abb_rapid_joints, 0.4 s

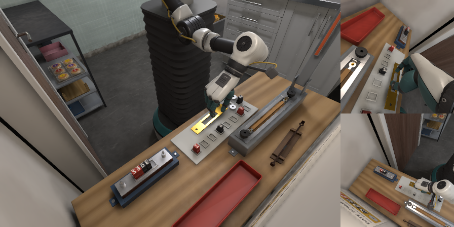R joints 44 -1 55 -38 -100 89, 569 -333 73, 0 0 -100, -9 -100 0, 16, tips 15 25 124, 15 69 126, 6 43 74, -10 40 66, -21 39 59. Torso joints 396. Base. Camera 831 -713 551, -56 38 -73, 63 78 -8
MoveAbsJ [44.0,-0.6,54.8,-38.2,-99.7,89.5], vmax, fine, tool0;
g_MoveTo 15.6;
Set_thumb [15.2,25.4,124.1];
Set_index [14.8,68.9,125.6];
Set_middle [6.3,43.0,73.7];
Set_ring [-9.7,40.4,66.0];
Set_little [-21.4,38.9,59.2];
Set_torso [396.4];
Set_base [0.0,0.0,0.0];

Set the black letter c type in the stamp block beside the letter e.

MoveAbsJ [44.1,-0.2,54.6,-37.8,-99.4,89.4], vmax, fine, tool0;
Set_thumb [15.3,25.5,124.1];
Set_index [14.6,68.5,125.5];
Set_middle [6.3,43.2,73.4];
Set_ring [-9.7,40.4,65.3];
Set_little [-20.6,38.7,59.8];
Set_base [-9.2,99.9,0.0];
